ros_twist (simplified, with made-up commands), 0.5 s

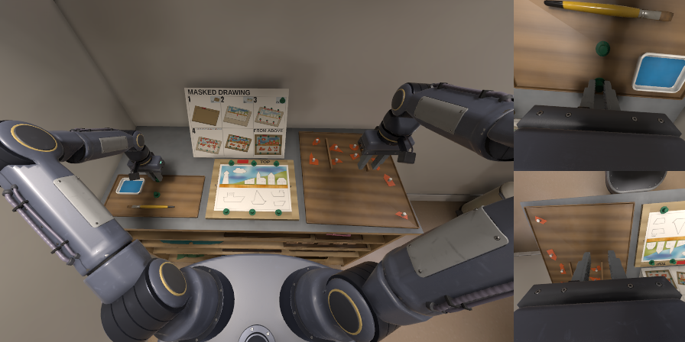R 401 -327 272, 0 0 -100, 0 100 0, 30. L 495 408 51, 0 0 -100, 2 100 0, 14. Base. Head 0 56. Camera 44 1 768, 56 0 -83, 0 -100 0

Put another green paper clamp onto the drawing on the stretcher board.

right_twist: {linear: {x: 0.000, y: -0.001, z: 0.000}, angular: {x: 0.00, y: 0.00, z: 0.00}}
right_gripper: {position: 0.030}
left_twist: {linear: {x: -0.007, y: -0.173, z: 0.063}, angular: {x: 0.00, y: 0.00, z: 0.00}}
left_gripper: {position: 0.000}
cmd_vel: {linear: {x: 0.000, y: 0.000}, angular: {z: 0.000}}
head: {pan: 0.00, tilt: 0.00}
